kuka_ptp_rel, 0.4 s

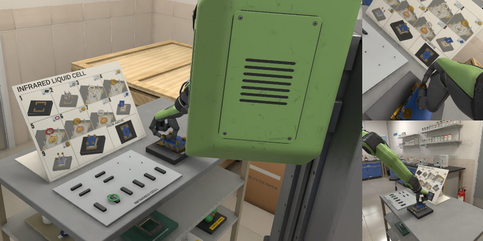R joints -51 69 62 14 87, 198 -660 46, -1 1 -100, 92 -39 -1, 8, tips 18 31 106, 19 63 108, 7 45 69, -10 41 62. Torso joints 869. Base. Camera 135 488 658, 1 -91 -42, -100 -4 7

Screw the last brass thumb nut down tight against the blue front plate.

GRIP(1.0)
SET_thumb({thumb_x -7.1, thumb_y 4.8, thumb_z -0.2})
SET_index({index_x 5.2, index_y -7.0, index_z -0.5})
